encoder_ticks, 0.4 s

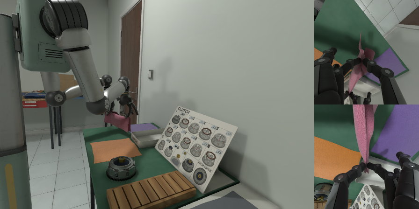R joints 18 -7 -37 91 -5 -106 31, 495 32 154, 11 -7 -99, 97 20 9, 0, tips 0 -10 144, 23 77 145, 0 8 145, -23 77 145. L joints 0 -10 9 114 -18 -107 -147, 467 213 155, 12 -7 -99, 89 45 8, 1, tips 0 -1 143, 23 -78 145, 0 -20 145, -23 -77 145. Torso joints 905. Base. Camera -93 -880 458, 68 71 -19, 73 -68 7
2250,1970,1628,3079,1986,838,2399,0,0,-10,144,23,77,145,0,8,145,-23,77,145,2046,1931,2152,3349,1847,831,379,1,0,-1,143,23,-78,145,0,-20,145,-23,-77,145,905,0,0,2048

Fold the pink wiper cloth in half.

2301,1962,1686,3013,1932,869,2283,0,0,-5,142,23,78,145,0,0,142,-23,77,145,2061,1942,2098,3332,1886,848,514,0,0,-6,140,23,-78,145,0,-12,143,-23,-78,145,905,0,0,2048
